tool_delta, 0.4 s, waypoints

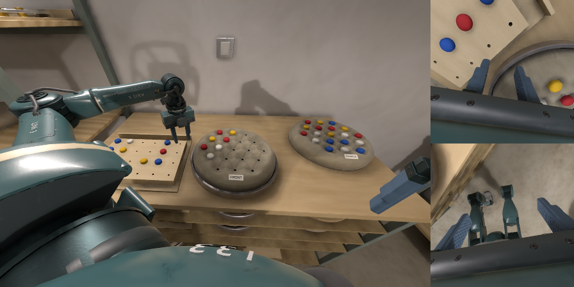R 288 201 68, 0 100 0, 80 0 -59, 110. L -135 359 462, 0 100 -1, 86 1 51, 42. Base. Head 36 40. Camera 474, 0 64 77, 100 0 0

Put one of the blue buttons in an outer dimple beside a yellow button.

R500500500 L576459516500500500500
